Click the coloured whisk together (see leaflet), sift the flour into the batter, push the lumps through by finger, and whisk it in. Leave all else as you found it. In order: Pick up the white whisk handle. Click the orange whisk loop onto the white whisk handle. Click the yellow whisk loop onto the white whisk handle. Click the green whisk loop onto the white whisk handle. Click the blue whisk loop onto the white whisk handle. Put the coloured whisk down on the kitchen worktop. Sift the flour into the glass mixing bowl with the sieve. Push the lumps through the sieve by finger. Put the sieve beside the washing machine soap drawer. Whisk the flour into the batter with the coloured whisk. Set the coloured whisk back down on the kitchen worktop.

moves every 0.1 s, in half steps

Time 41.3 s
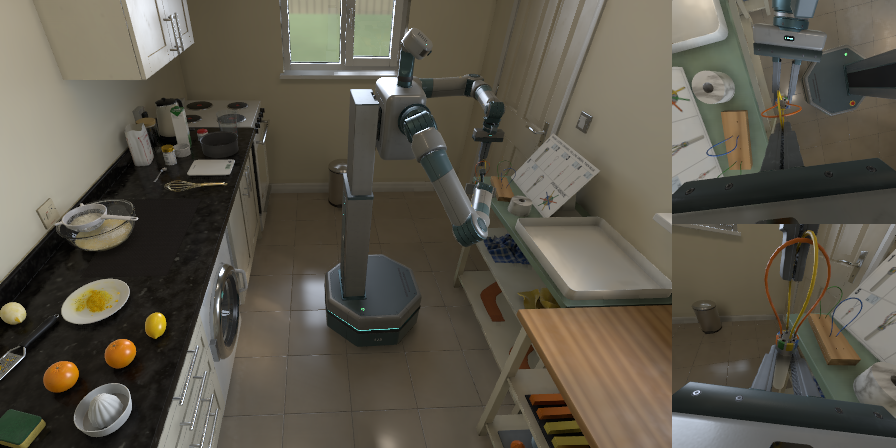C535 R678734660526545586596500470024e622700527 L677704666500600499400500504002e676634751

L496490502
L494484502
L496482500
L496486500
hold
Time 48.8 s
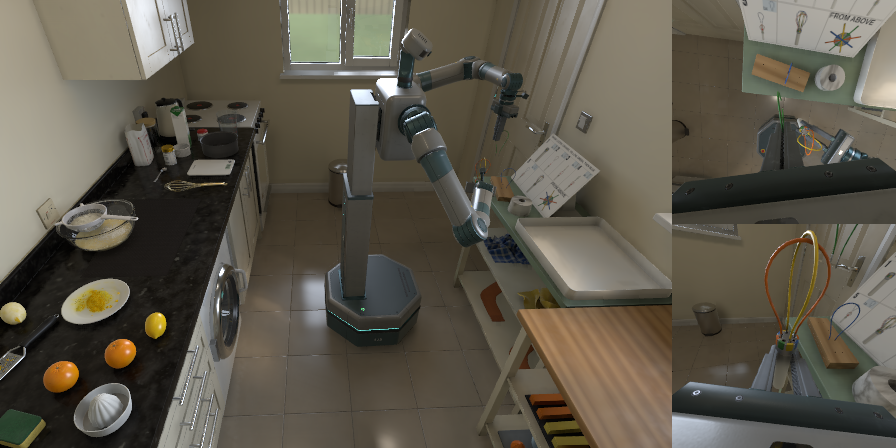C535 R678732661527543586596500471024e622700527 L692675677500600500533500406002e671615760

L437410433500468500500
L435420431500466500500
L428446426500464502500
L426470422500462502500
L428496426500466502500
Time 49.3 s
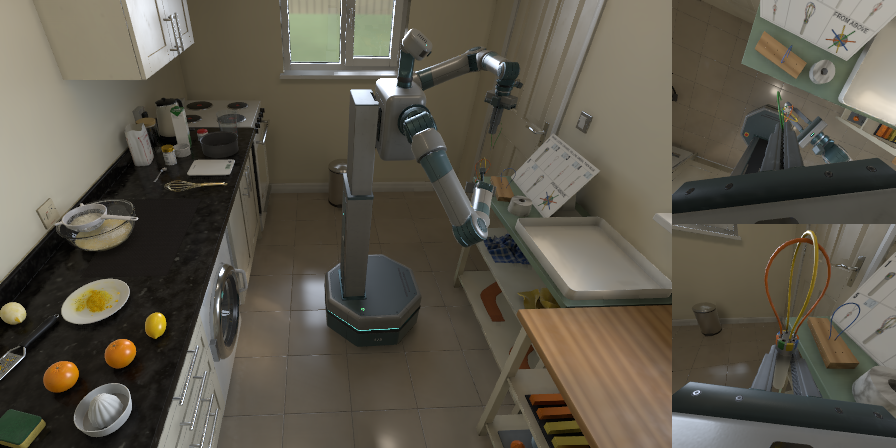C535 R678732661527543586596500471024e622700527 L679662662500600501555501417002e671601745

L439512435498470500500
L457520457498480500500
L474518479498488500500
L488510492
hold
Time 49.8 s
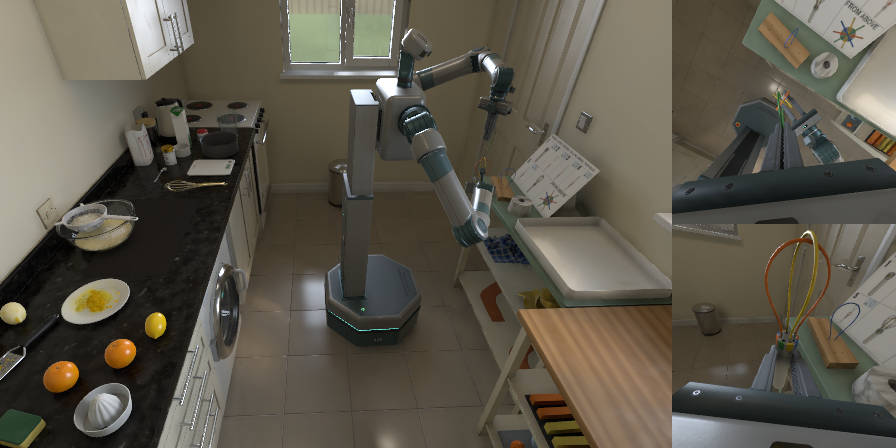C535 R678732661527543586596500471024e622700527 L670665652500600500567500426002e673599737

hold
hold
L496504502
L496514502
L498534502
L498552502
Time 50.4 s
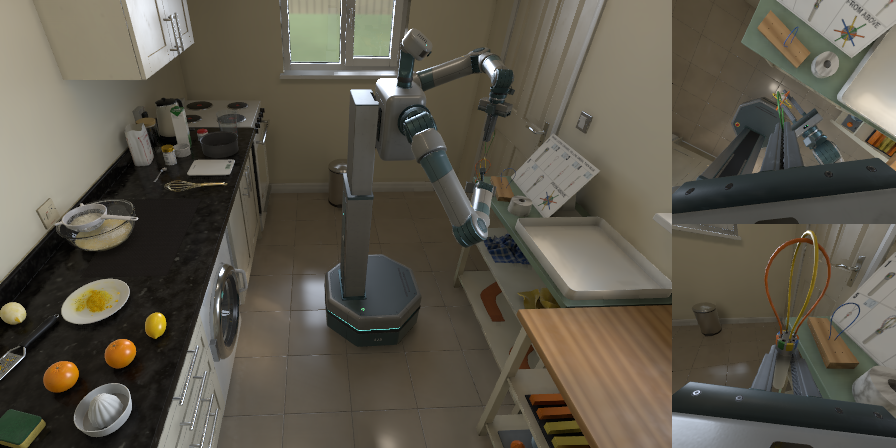C535 R678732661527543586596500471024e622700527 L670668652500600500567500426002e673601736

L498572502
L496584502
L496588502
L496584502
L496572502
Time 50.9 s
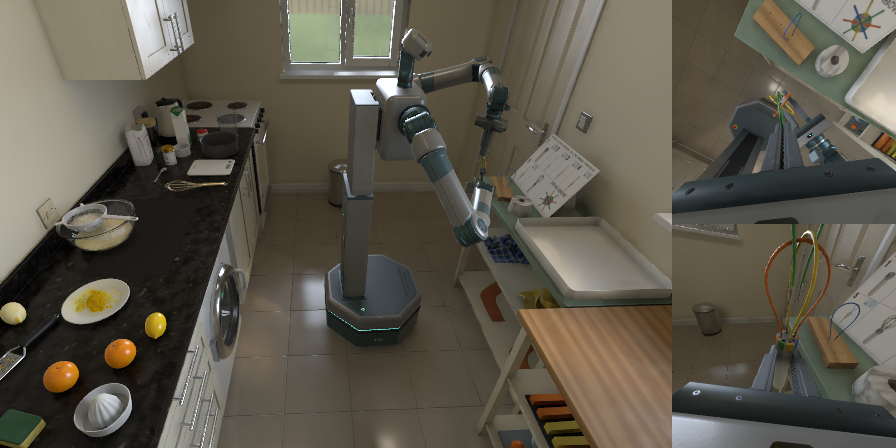C535 R678732661527543586596500471024e622700527 L670686652499600500567501426002e676612736

L496560502
L498542502e506524498
L496526502e504514498
L498512502e502506498
hold
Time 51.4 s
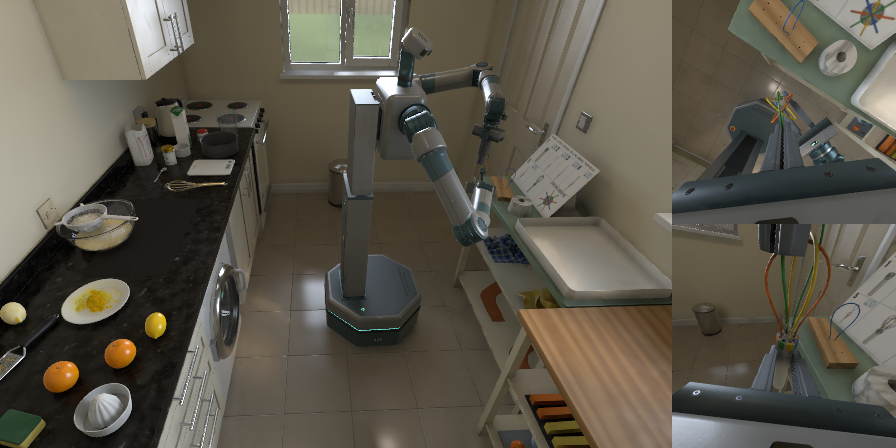C535 R678732661526543586596500471024e622699527 L670696652500600500567500426002e678617735

hold
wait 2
L498498500
L498502500
L498506500
L498508500
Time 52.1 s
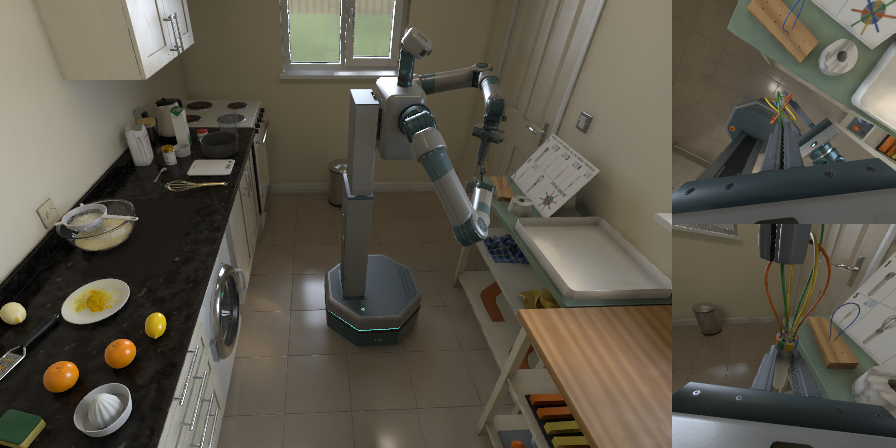C535 R678732661527543586596500471024e622699527 L670696651500600500567500426002e678617735

L498508500
L498508502
L498510502
L496510502
L496508502
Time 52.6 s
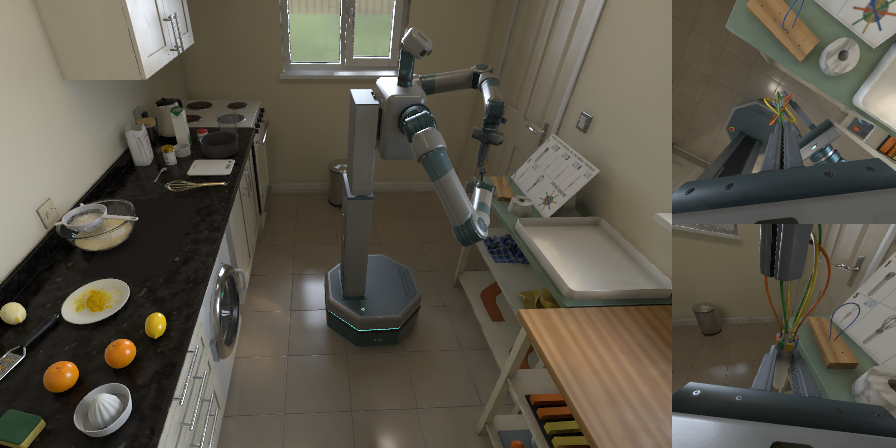C535 R678732661527543586596500471024e622699527 L670699651500600500567500426002e678619735

hold
hold
hold
L498504502
L498510500
L498516500
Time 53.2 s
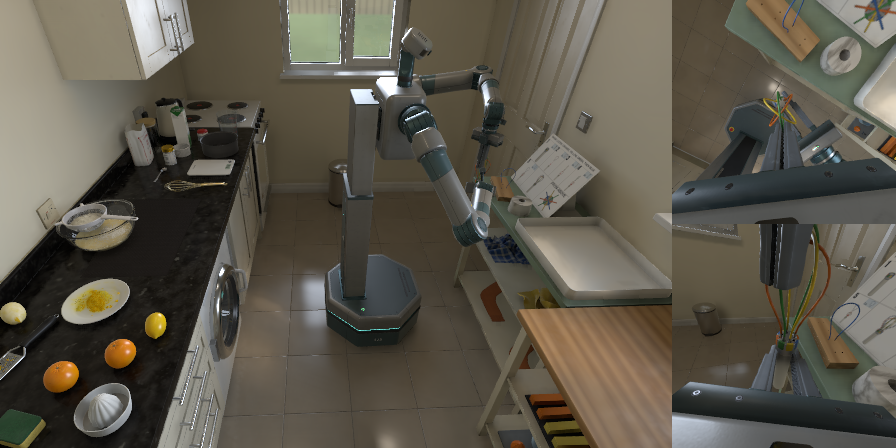C535 R678732661527543586596500471024e622699527 L670701651500600500567501426002e678620735

L498518500
L496522502
L496526502
L496526504
L496526504
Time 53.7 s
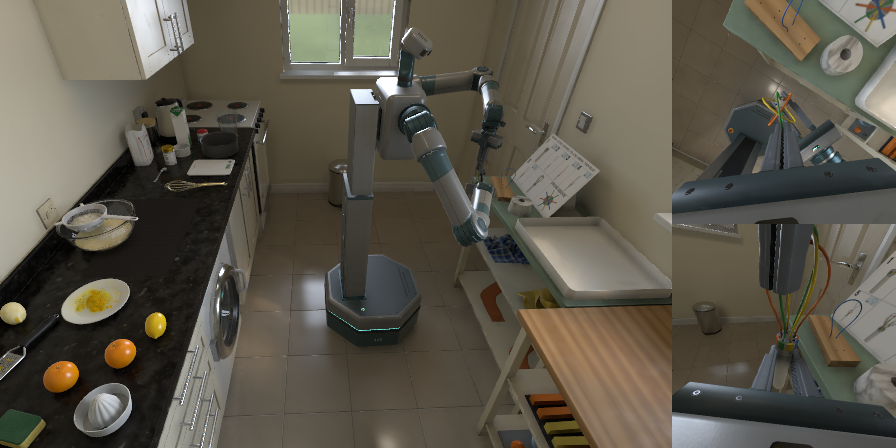C535 R678734661526544586596500471024e622700527 L670703651500600501567500426002e678621734

L498522504
L498514504
L498502504
L498490504
L496484502
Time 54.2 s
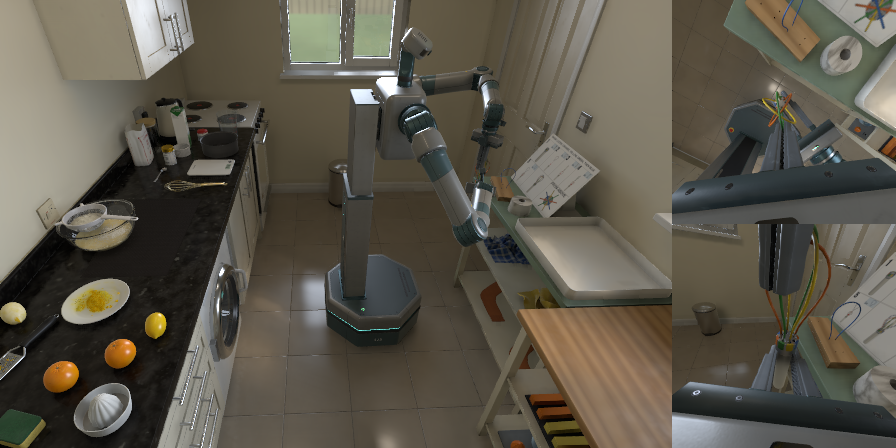C535 R678732661527543586596500471024e622700528 L670701651500600501567501426002e678621734

L496482502
hold
L498492502
hold
hold
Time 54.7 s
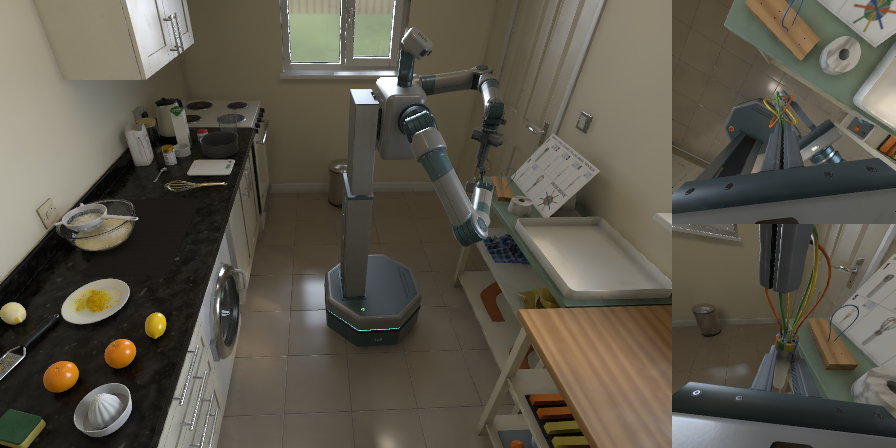C535 R678731661527542587596500470024e622699527 L670700651499600500567500426002e678620735

L498496502500500500510
hold
hold
L496494502
L496482500
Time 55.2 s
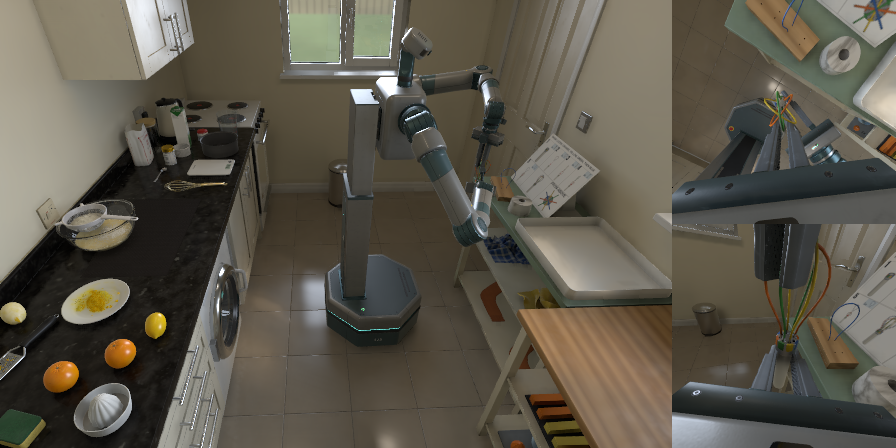C535 R678732661527543586596500471024e622699527 L670699651499600500567500426012e678620735

L496464500
L500444502500502498500
L508432508500508498503
L529446525500518500500
L555468543500530500503
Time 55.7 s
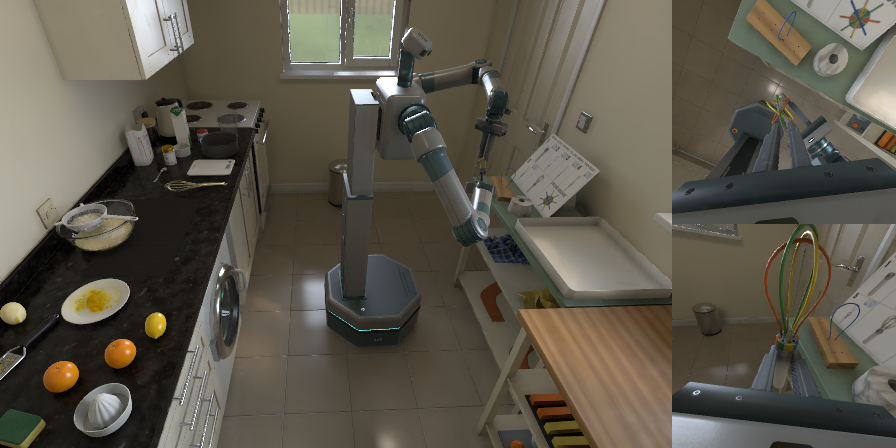C535 R678732661527543586596500471024e622699527 L673688653500600500562500421018e677613737

L579498560500540500500
L594514570500548500500
L600524574500550500500
L600528576500552498504
L596540574500554498500
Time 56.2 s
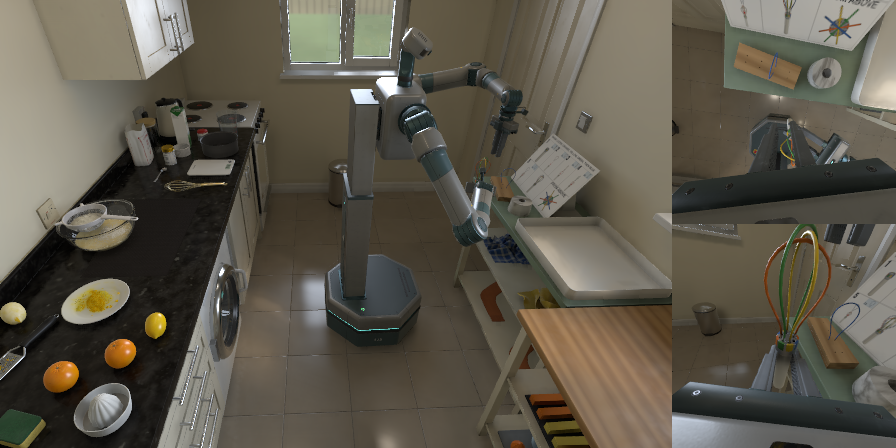C535 R678732661527543586596500471024e622699527 L695692668499600500529500404022e675619750

L592550570500556498500
L583564562500558498500
L575568556500556498500
L557558543500546498500
L539542531500532498500
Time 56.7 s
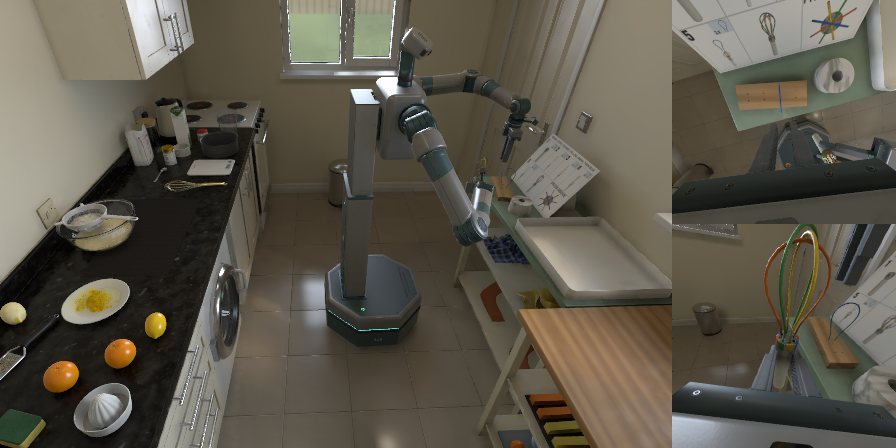C535 R678732661527543586596500470024e621699527 L710705680499600500492500400022e674630756

L520522518500518496500
hold
hold
hold
L498508500
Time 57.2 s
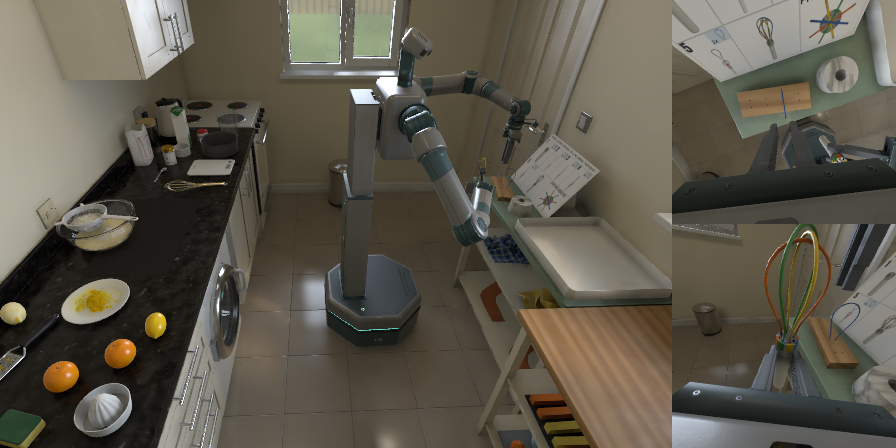C535 R678732661527543586596500471024e621699527 L713708682500600500484500401022e674632757

L498522500
L498542500e504520494
L500554500
L500560502
L498560502
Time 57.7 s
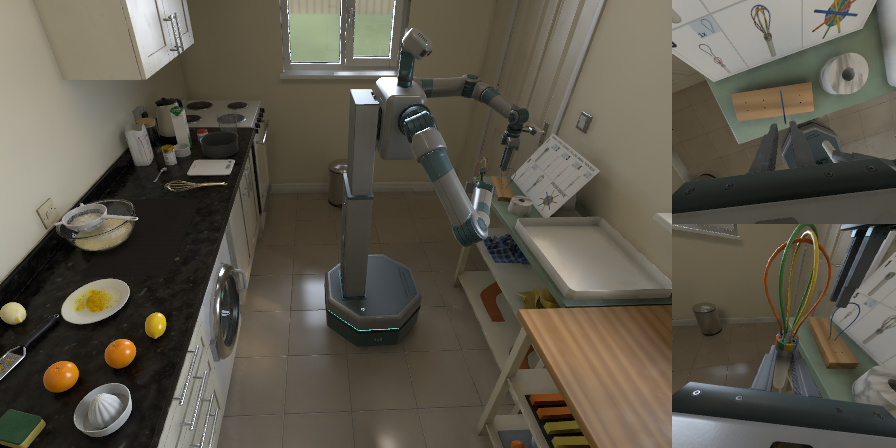C535 R678732661527543586596500471024e622699527 L714718682500600500484500401022e674636756

L498550502
L496538502
L498524502
L498512502
hold
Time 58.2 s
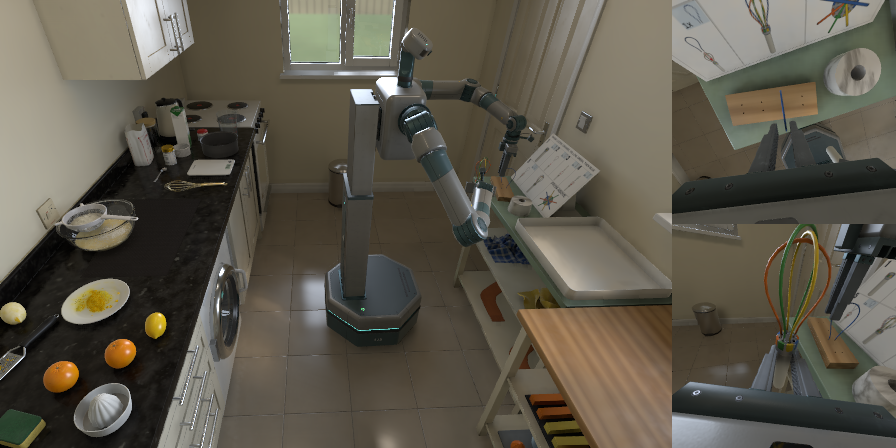C535 R678732661527543586596500471024e622699527 L714725682500600500484500401022e674641756

hold
L498498500500500500478
hold
hold
L496498502
hold
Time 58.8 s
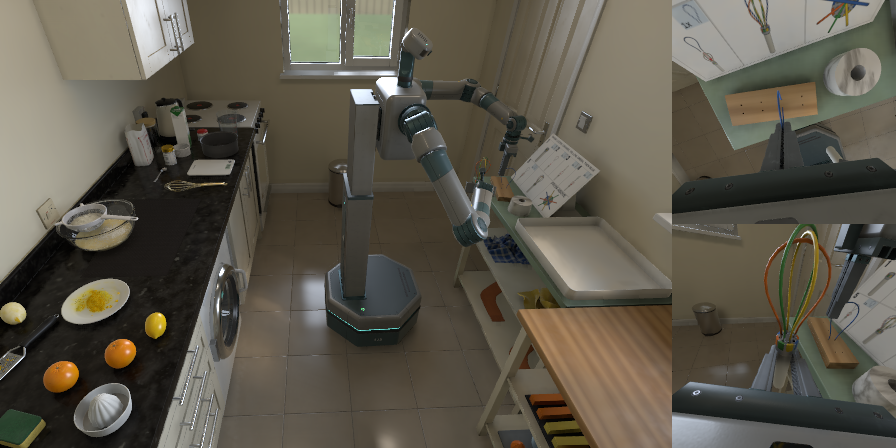C535 R678732661527543586596500471024e622699527 L714726682500600500484500401002e674641756

hold
hold
L498490502
L498480502
L496460500
L494444500500502500500
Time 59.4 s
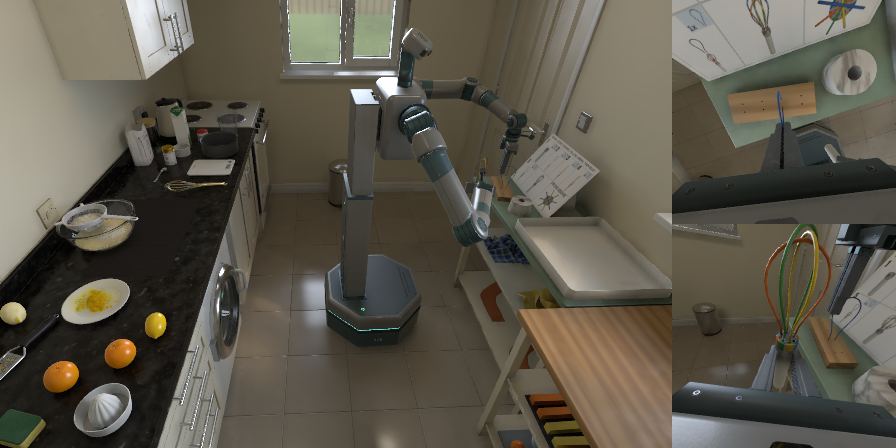C535 R678732661527543586596500471024e622699527 L713722682500600500484500401002e674640756

L486424496500506500500
L476412495500512500500
L464398489500520500500
L456390485500524502500
L450384481500528502500
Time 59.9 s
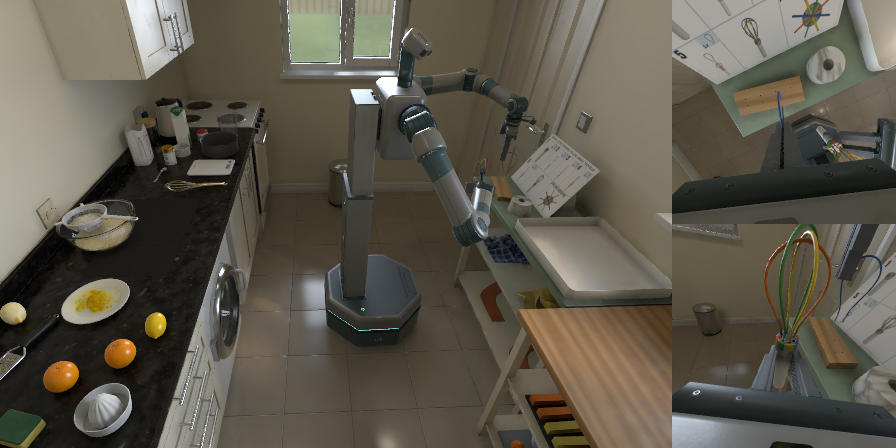C535 R678732661526543586596500471024e622699527 L707701679501600500472500404002e673629758

L448384479500528502500
L446384479500528502500e494430492
L446384481500528502500
L448382481500528502500
L446384481500530502500
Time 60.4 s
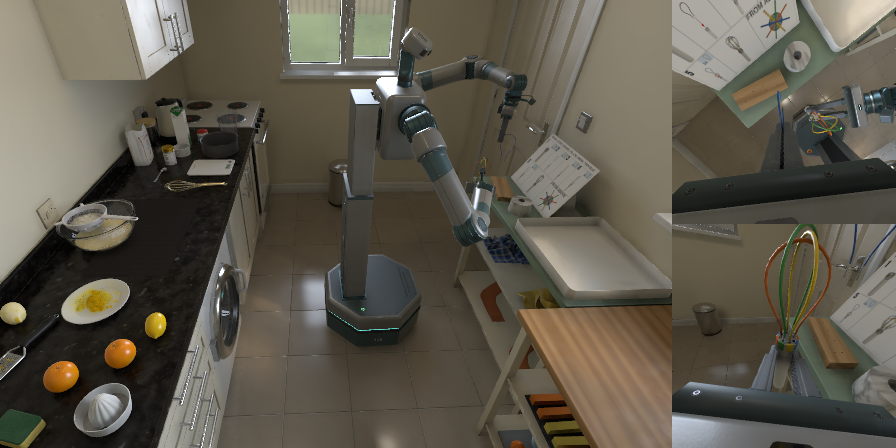C535 R678732661527543586596500471024e622699527 L696675674500600500452500412002e672613756

L444392479500530502500
L435404477500530500500
L421434472500530500500
L411464466500530500500
L409494466500526502500
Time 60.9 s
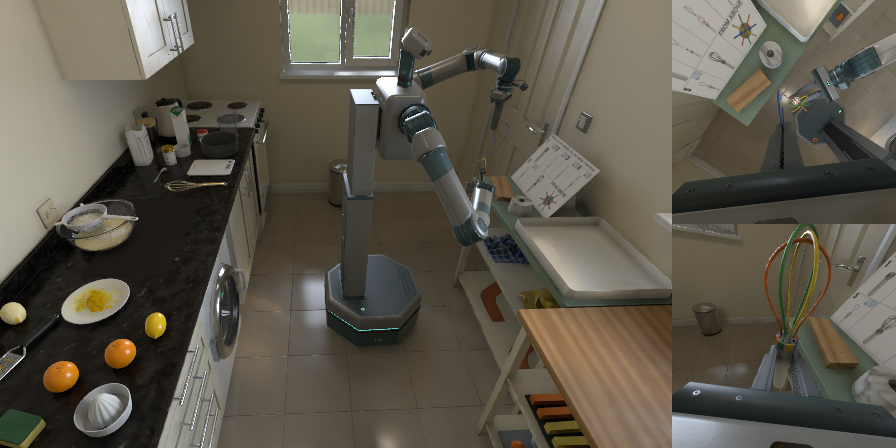C535 R678732661527543586596500471024e622699527 L680659668501600500433500426002e670602752

L419510470500522502500
L444518479500516502500
L468518489
L484510496
hold
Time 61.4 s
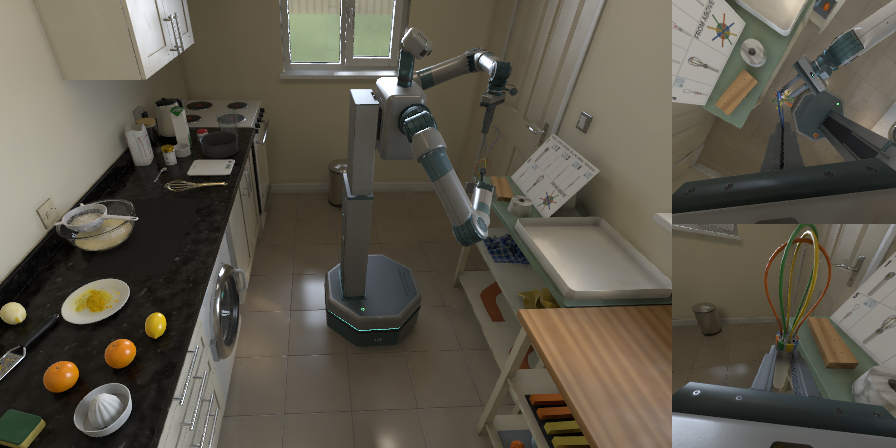C535 R678732661527543586596500471024e622699527 L671662663500600500426500432002e672602748

L496500502
hold
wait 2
L498504502
L498510502
L496526502
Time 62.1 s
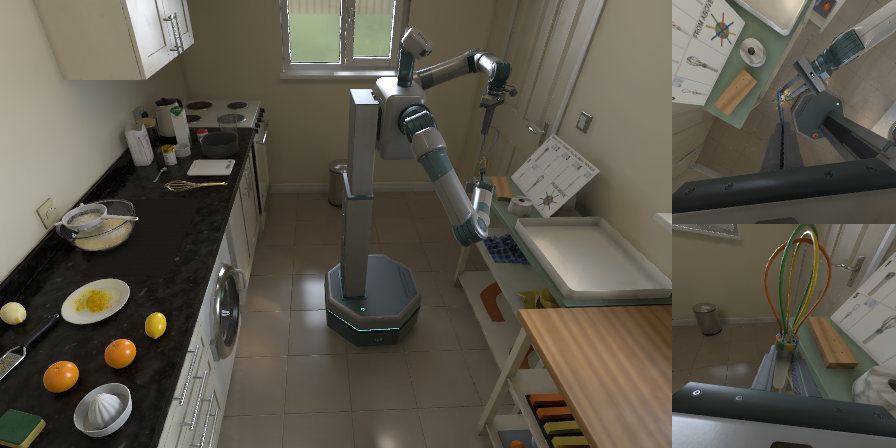C535 R678732661527543586596500471024e622699527 L671663663499600500426500432002e672603748

L496542502e506524504
L496560502e508534504
L496570502e510540504
L498576502
L496576502
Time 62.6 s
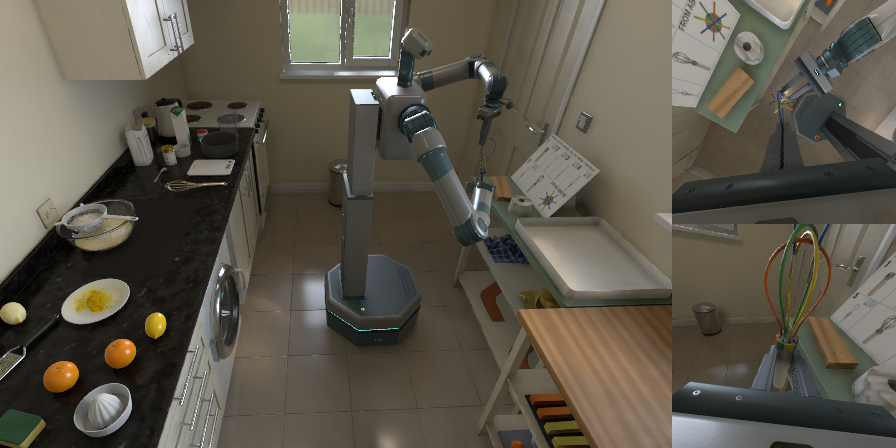C535 R678732661527543586596500471024e622699527 L671678663499600500426500432002e674610748

L496574502
L496566502
L496556502
L496546502
L498532502
